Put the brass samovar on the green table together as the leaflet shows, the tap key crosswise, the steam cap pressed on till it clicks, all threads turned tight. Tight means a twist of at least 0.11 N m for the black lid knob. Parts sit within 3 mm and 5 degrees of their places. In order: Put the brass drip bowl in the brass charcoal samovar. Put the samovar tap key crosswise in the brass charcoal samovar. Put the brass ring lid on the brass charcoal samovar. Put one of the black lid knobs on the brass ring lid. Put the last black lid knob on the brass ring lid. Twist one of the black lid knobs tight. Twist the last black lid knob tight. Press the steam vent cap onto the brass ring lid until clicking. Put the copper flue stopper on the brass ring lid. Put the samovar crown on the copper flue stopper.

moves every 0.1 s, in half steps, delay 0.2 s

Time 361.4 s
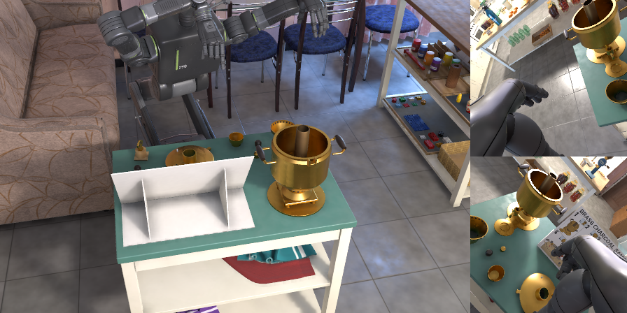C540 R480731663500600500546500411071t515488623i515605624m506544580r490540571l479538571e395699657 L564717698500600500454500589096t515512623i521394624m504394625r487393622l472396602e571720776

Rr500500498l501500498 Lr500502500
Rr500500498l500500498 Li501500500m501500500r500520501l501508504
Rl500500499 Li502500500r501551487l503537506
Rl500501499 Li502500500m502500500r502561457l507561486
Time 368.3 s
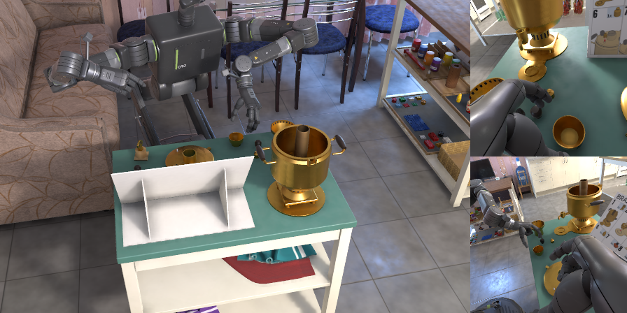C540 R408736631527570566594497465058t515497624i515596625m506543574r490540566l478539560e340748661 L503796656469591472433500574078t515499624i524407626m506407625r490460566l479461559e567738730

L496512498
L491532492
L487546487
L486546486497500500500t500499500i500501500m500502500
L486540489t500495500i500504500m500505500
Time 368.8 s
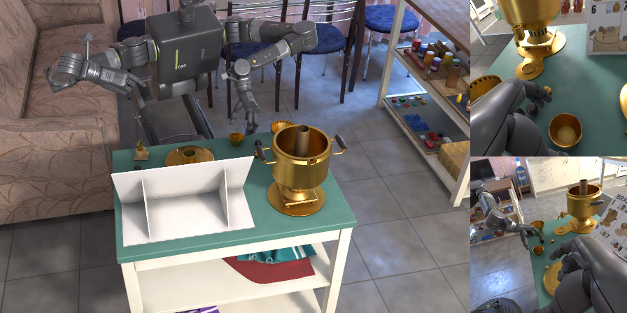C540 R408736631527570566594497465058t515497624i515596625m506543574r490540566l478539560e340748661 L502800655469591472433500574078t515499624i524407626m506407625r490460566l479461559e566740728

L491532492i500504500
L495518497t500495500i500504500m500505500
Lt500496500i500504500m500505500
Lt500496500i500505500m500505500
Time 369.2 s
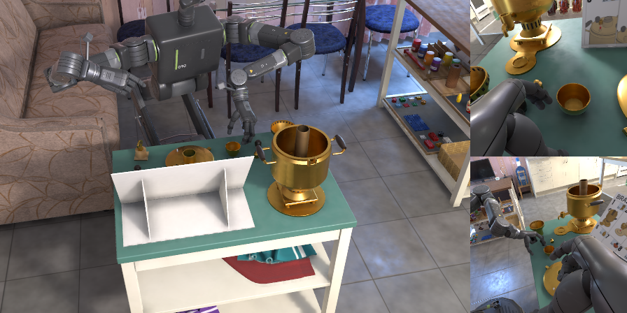C540 R408736631527570566594497465058t515497624i515596625m506543574r490540566l478539560e340748660 L499809652469591471433500574069t515495624i524410626m506411625r490460566l479461559e564746723

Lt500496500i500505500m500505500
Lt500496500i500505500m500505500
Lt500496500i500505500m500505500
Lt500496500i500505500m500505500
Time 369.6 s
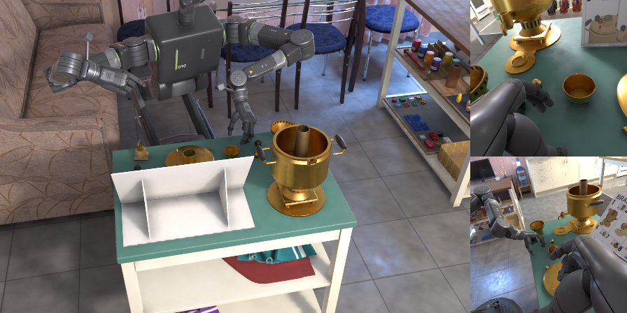C540 R408736631527570566594497465058t515497624i515596625m506543574r490540566l478539560e340748661 L499809652469591471433501574060t515491624i524416625m506417625r490460566l479461559e564747723

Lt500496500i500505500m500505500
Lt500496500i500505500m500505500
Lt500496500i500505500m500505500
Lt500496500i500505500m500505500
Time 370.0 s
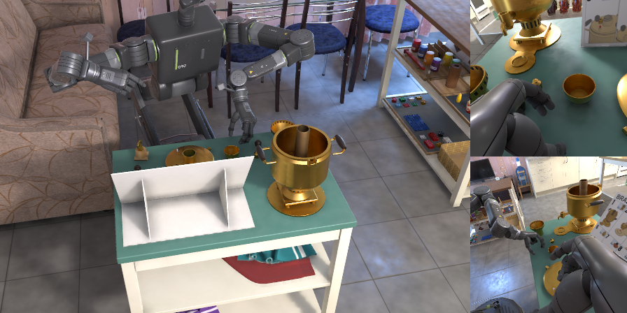C540 R408736631527570566594497465058t515497624i515596625m506543574r490540566l478539560e340748661 L499809652469591471433501574047t515486624i524423626m506424625r490460566l479461559e564747723

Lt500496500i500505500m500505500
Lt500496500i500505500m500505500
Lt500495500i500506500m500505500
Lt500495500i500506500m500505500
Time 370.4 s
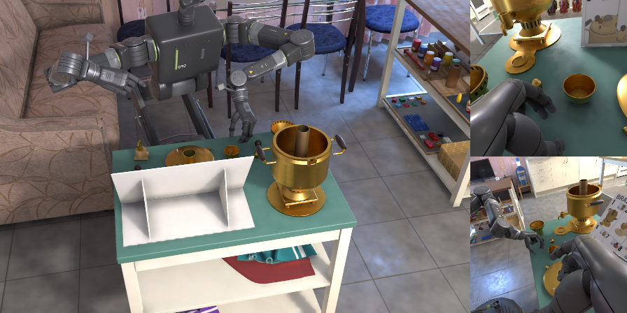C540 R408736631527570566594497465058t515497624i515596625m506543574r490540566l478539560e340748661 L499809652469591471433501574036t515481624i524429626m506430625r490460566l479461559e564747723

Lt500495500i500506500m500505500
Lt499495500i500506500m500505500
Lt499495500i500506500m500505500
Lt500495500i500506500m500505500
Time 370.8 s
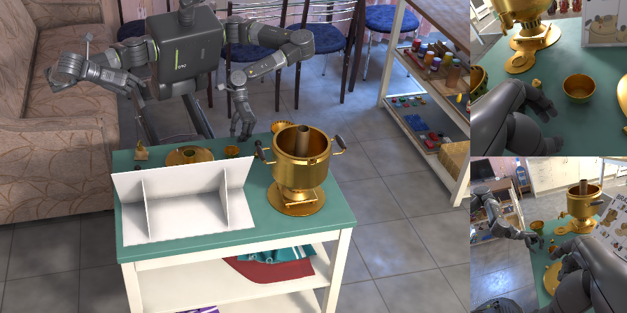C540 R408736631527570566594497465058t515497624i515596625m506543574r490540566l478539560e340748661 L499809652469591471433501574024t516475625i524436626m506437625r490460566l479461559e564747723

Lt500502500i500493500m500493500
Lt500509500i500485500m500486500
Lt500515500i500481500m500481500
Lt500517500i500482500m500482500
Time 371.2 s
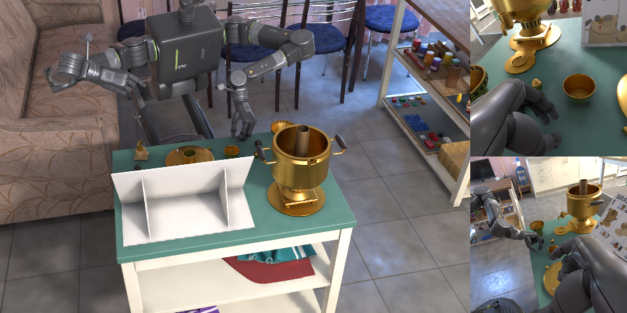C540 R408736631527570566594497465058t515497624i515596625m506543574r490540566l478539560e340748661 L499809652469591471433501574016t515471625i524440626m506440626r490460566l479461559e564747723

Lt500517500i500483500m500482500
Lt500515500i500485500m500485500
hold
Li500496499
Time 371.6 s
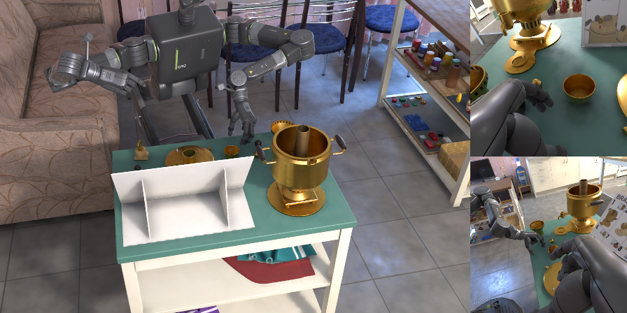C540 R408736631527570566594497465058t515497624i515596625m506543574r490540566l478539560e340748661 L499809652469591471433501574065t515493625i524413626m506413626r490460566l479461559e564747723

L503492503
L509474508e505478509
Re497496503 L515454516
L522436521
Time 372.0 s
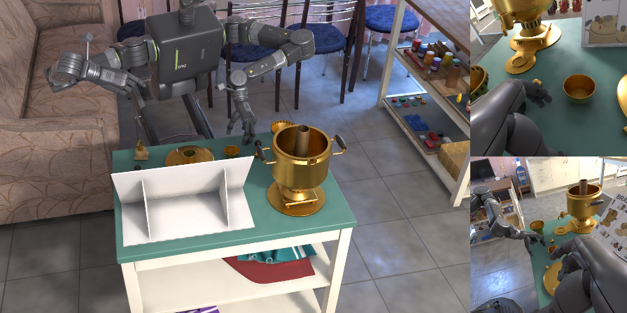C540 R408736631527570566594497465058t515497624i515596625m506543574r490540566l478539560e340748661 L499808652469591471433501574078t515500625i524407625m506406626r490460566l479461559e564747723

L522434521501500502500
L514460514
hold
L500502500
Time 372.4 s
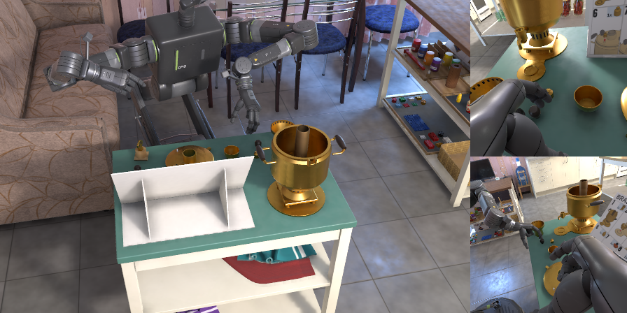C540 R408735631527571566594497465058t515497624i515596625m506543574r490540566l478539560e339747661 L503797655469590471433500574079t515500625i524407625m506406626r490460566l479461559e567740730

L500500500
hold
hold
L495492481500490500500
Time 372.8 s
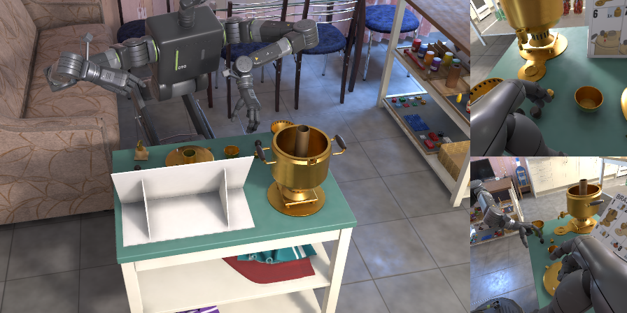C540 R408736631527570566594497465058t515497624i515596625m506543574r490540566l478539560e339747661 L503796655468591472433500574079t515500625i524407625m506406626r490460566l479461559e567739730

L487486456500480500500
L480484431500474500500e445484426
L478486425499470498500
L478500435499472498500
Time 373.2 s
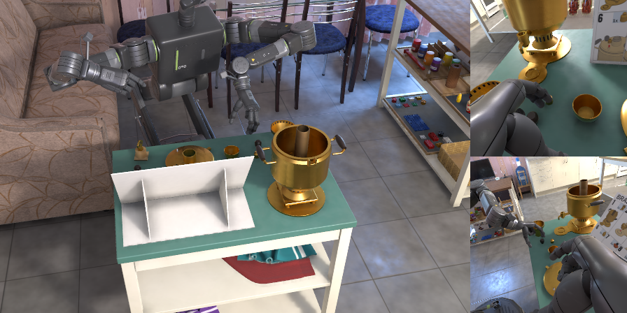C540 R408736631527570566594497465058t515497624i515596625m506543574r490540566l478539560e339747661 L502795649471591469427499568079t515500625i524407625m506406626r490460566l479461559e564738725

L483514454499480498500
L492514478500490500500
L498504494
hold
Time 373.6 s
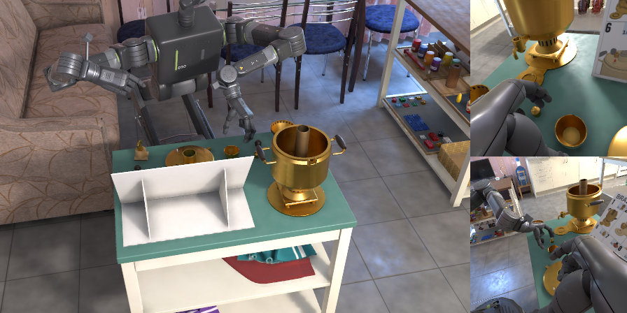C540 R408736631527570566594497465058t515497624i515596625m506543574r490540566l478539560e339747661 L498796636477591465416500554079t515500625i524407625m506406626r490460566l479461559e553738711

hold
L496516495
L493534488
L490546485498500501500e484526480
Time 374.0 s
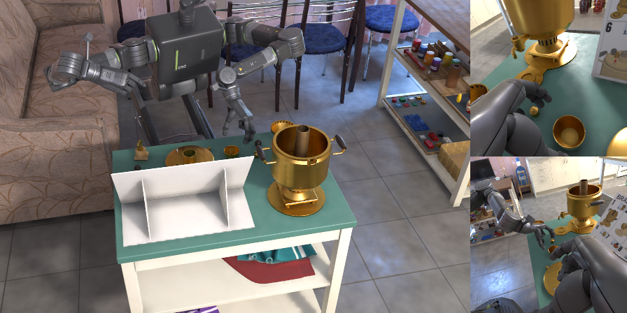C540 R408735631527570566594497465058t515497624i515596625m506543574r490540566l478539560e339747661 L498796636477591465416500554079t515500625i524407625m506406626r490460566l479461559e552738710

L489544483t500499500i500504501m500502500
L491536486t500497500i500506501m500505500
L492526491t500497500i500505500
L497512497t500497500m500505500
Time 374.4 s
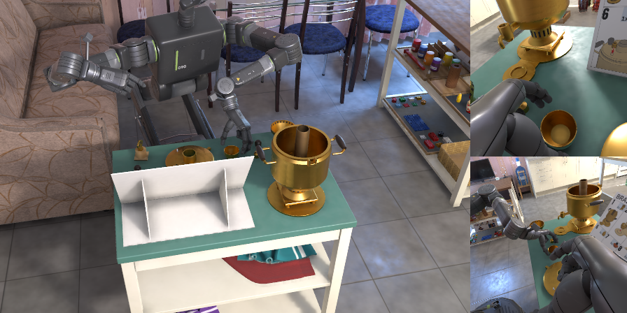C540 R408736631527570566594497465058t515497624i515596625m506543574r490540566l478539560e339747661 L495806632477591465416500554076t515499625i524409626m506407626r490460566l479461559e549743707

Lt500497500i500503500m500505500
Lt500497500i500505500m500505500
Lt500497500m500505500
Lt500497500i500504500m500505500
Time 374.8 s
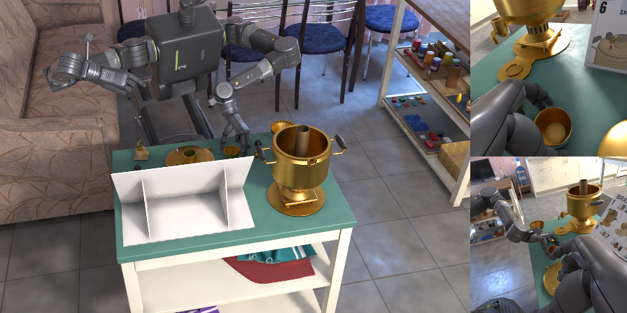C540 R408736631527570566594497465058t515497624i515596625m506543574r490540566l478539560e339747661 L495809631477590464416500554067t515496625i524414626m506414626r490460566l479461559e548746705

Lt500497500i500505500m500505500
Lt500497500i500505500m500505500
Lt500496500i500505500m500506500
Lt500496500i500505500m500506500
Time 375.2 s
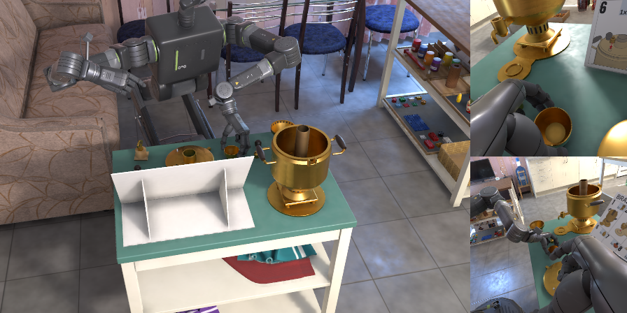C540 R408736631527570566594497465058t515497624i515596625m506543574r490540566l478539560e339747661 L495809631477590464416500554058t515493625i524419626m506420626r490460566l479461559e548746705

Lt500501500i500505500m500501500
Lt500497500i500501500m500502499r500500499
Lt500491499i499502499m500504498r500500498l500500499
R500502503t500503500i500497500 L501494502t501485499i499504499m500506498r500500497l501500497
R497524497t500508500i500491500 L505472503i499506499r500500497
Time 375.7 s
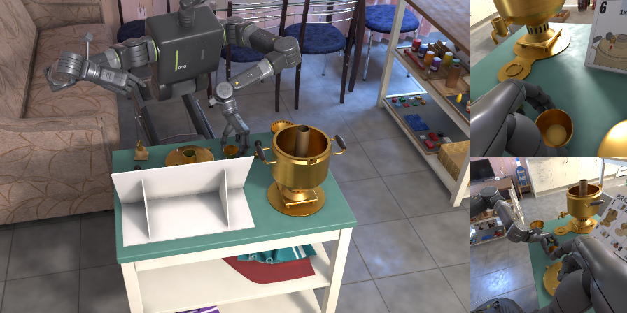C540 R408736631527570566594497465058t515497624i515596625m506543574r490540566l478539560e339747661 L495809631477590464416500554053t515492625i524424626m506424626r490460566l479461559e548746705

R497550490t500512500i500488500 L514446504499498498500t501486499i500508499m500508498r500500497l501499497e506468511
R495574484t500511500i500488500 L537428504r500500497e520458525
R492590481t500511500i500488500 L561424505500496500500r500500497l500500498e536458541
R492598478t500510500i500488500 L579426508501494502500i499507499r500500497l500500498e543466550
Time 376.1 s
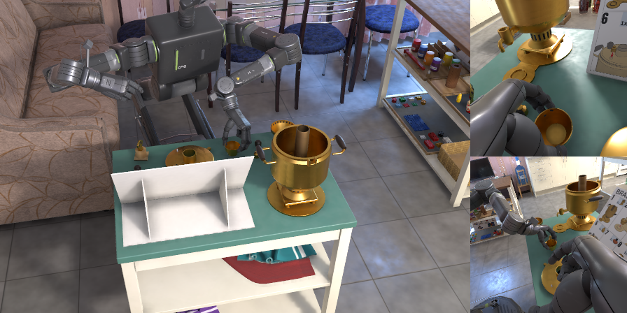C540 R408743629527570566594497465043t515507625i515586625m506543574r490540566l478539560e338748662 L497802631478590464416501554050t515490624i524424625m506425625r490460562l479460556e549743707

R492598478t500510500i500488500 L586426507500494500500e540468552
R491596479t500509500i500493500 L587432509500494500500r500499497l500499498e539474554
R491596479t500509500i500495500 L589432508500492500500e530472550
R492598481498502501500t500502499i500495499 L590434506500492500500
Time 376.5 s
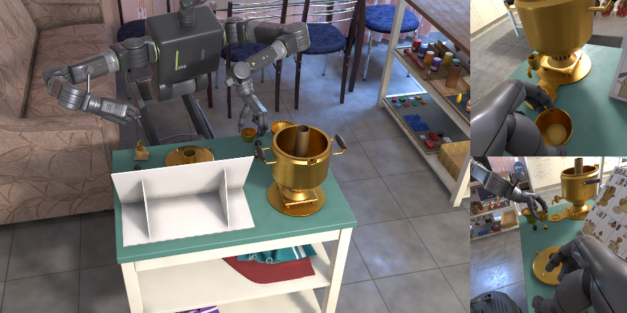C540 R406764624527570566594497465023t515519625i515571625m506543574r490540566l478539560e336753665 L513787632479591463414500550050t515490624i524425625m506425625r491460559l479460553e557735716

R496596485t501515496i502481495m500500498r500500498l501500498 L591434504500494500500m500507499r499499499l500499499
R500582500t500503500i500499500m500500501r499500500l501500500 L592446500500494500500
R503564510t500511498i501492498m500500499r500500499l500500499 L598454490499494498500
R503534510498500501500t499495501i498508502m500500501r500500501l500500501 L598474477499494498500r500499499e509502514
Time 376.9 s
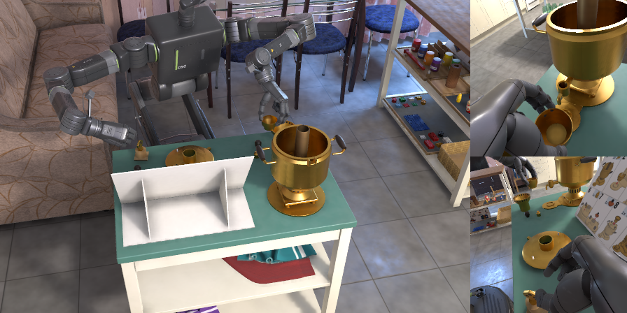C540 R404784620527570566594498465005t516531623i516558623m506543573r490540565l479539559e335756665 L532774633480591462411500546050t515490624i524425625m506425625r490459557l478459552e563731727

Ri499506501 L598492462500492500500e500508497
Rt500494502i499507502 L590516450500492500500e492516478
Rt500498501 L580534443500494500500e488528466
L569552439499494498500e482536455
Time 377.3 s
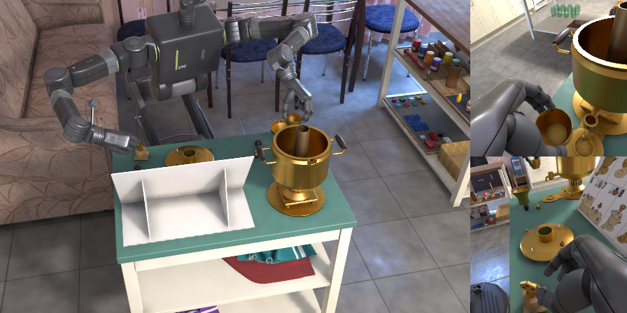C540 R405791622526571566594498465009t515529623i515563625m506543574r490540566l479539559e335757666 L550769628482591462409500542050t515490624i524425625m506425626r490458556l478459551e566731731

L553562444497492500500e479538455
R501496504 L517576470497492500500e486538467
L480582501499494498500
L447570530499494498500
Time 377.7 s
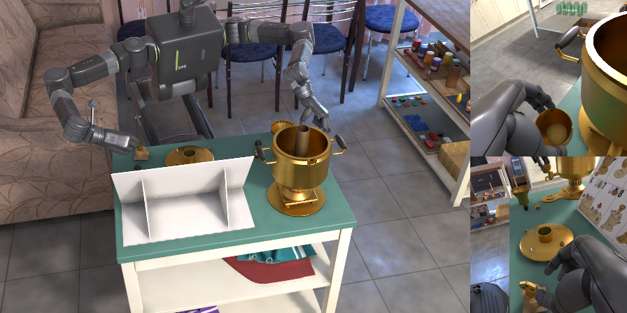C540 R405791621526571565594498465012t515527624i515566626m506543574r490540566l479539559e335757666 L565781614484591461407500537050t515490624i524425625m506425626r490458556l478459551e562737723

L427558547499492498500
L416550540500492500500
L416548520500494500500e483512475
L436536488
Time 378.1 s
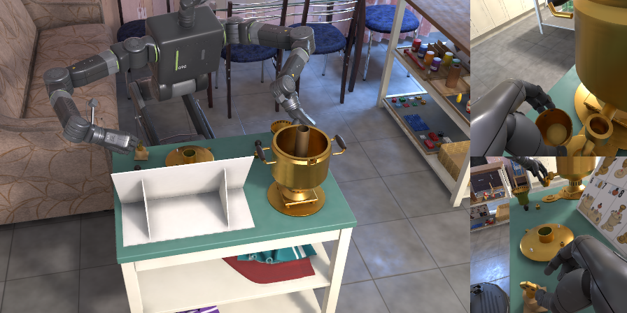C540 R405791622526571565594498465012t515527624i515566626m506543574r490540566l479539559e335757666 L554796620487590459406501533050t515490624i524425625m506425626r490458556l478459551e563743723

L464520465500498500500
L486508470
L497500490
hold
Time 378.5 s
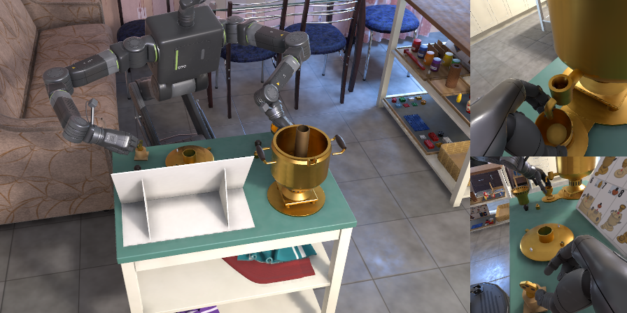C540 R405791621526571566594498465012t515527624i515566626m506543574r490540566l479539559e335757666 L543803616488591459405501530050t515490624i524425625m506425626r490458556l478459551e558746716

hold
L504502502506500501500
L504506499510500500500
L503510500
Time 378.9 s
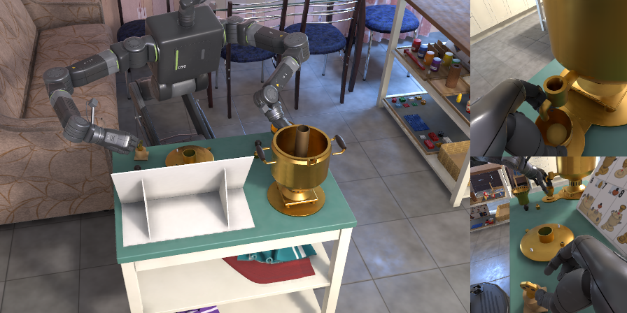C540 R405791622526571565594498465012t515527624i515566626m506543574r490540566l479539559e335757666 L543803616488591459405501530050t515490624i524425625m506425626r490458556l478459551e557746715

L501510502
L503510503
L501510504
L500510503
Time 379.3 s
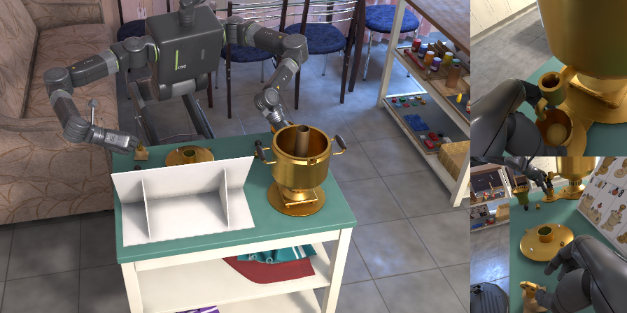C540 R405791622526571566594498465012t515527624i515566626m506543574r490540566l479539559e335757666 L543805616488592463405500530050t515490624i524425625m506425626r490458556l478459551e556747713

L501508502
L501502502
hold
hold
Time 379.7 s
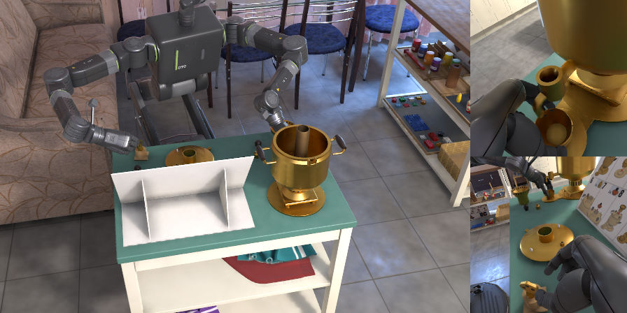C540 R405791622526571565594498465012t515527624i515566626m506543574r490540566l479539559e335757666 L543807616488592463405500530050t515490624i524425625m506425626r490458556l478459551e556748713

Lt501489499i499505499m500505498r500499500
Lt500496500i500502500m500502500r500499500
Lt500501500i500499500m500499500r500501500
Lt500501500i500499500m500499500r500501500
Lt500502500i500498500m500498500
Lt500502500i500497500m500497500
Lt500505500i500493500m500493500r500500501l500501501
Lt500508500i500488500m500487500r500502503l500501504
Lt500505500r500501506l500501503
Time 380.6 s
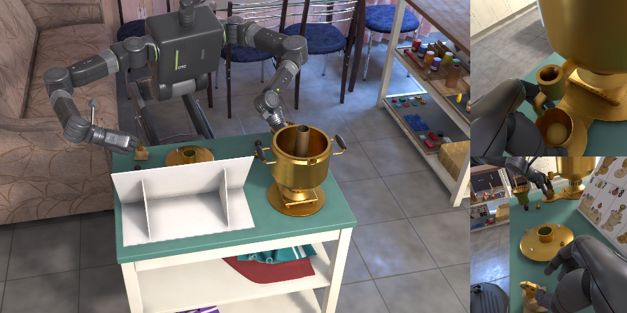C540 R405791622526571566594498465012t515527624i515566626m506543574r490540566l479539559e335757666 L543808616488592463405500530057t515493624i524421625m506422626r490458556l478459551e556748713

Lt500501500r500501504l501501506
R501500504 L501494504t500498500r500500503
R507512515 L506470513r500500502e505480506
R513524526500498500500 L515444521r500500502
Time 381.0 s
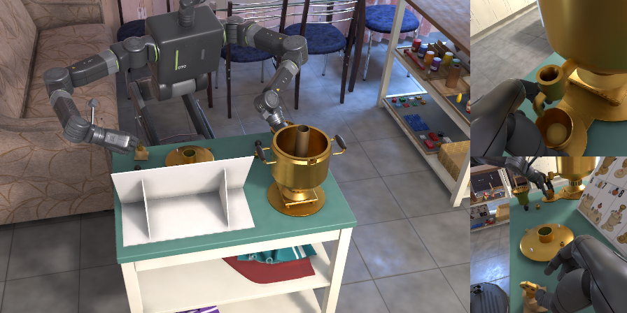C540 R405791622526571565594498465012t515527624i515566626m506543574r490540566l479539559e335757666 L543808616488592463405500530074t515499624i524410625m506410626r490460562l479460557e556748713

R517532533 L539428522r500500502l500500501
R517532533t500504500i500497500 L566430518r500500502
R514528530t500506500i500494500 L588440511r500500502
R509520524 L595450503e516484526
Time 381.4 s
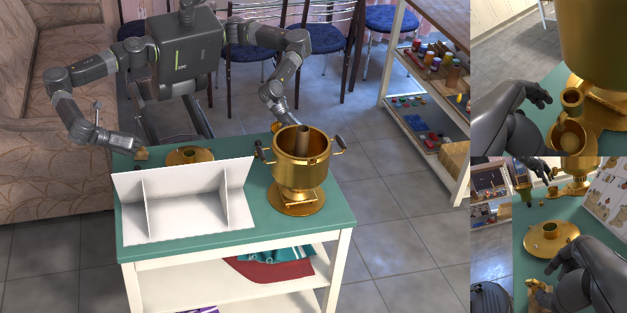C540 R407797626526571566594498466012t515527624i515566626m506543574r490540566l479539559e333758667 L549797619488592463405500530073t515497624i524410625m506410626r490460564l479461559e559743717

R504510515t500505500i501494500 L600458499e510488515
Rt500504500i501494500 L600460496e506492511
Rt500504500i501494500 L588468498
Rt500504500i501494500 L574472499
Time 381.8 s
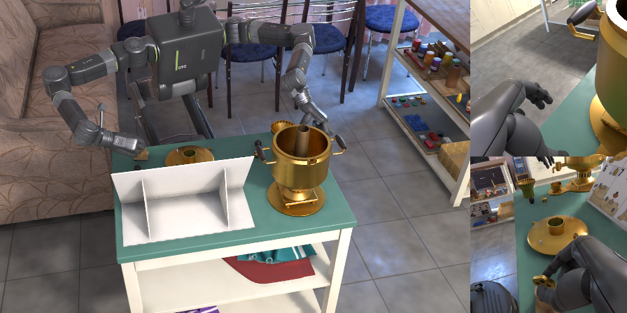C540 R409801630526571566594498466003t515533624i516560626m506543574r490540566l479539559e332758669 L566788619488592463405500530073t515497624i524410625m506410626r490460566l479461559e563740723

Rt500504500i501494499 L544482500
R500498503t500502499i500496498
Rt501506497i501493497m500500499r500500499l500500499
Rt501511496i502489496m500500497r500500497l501500497
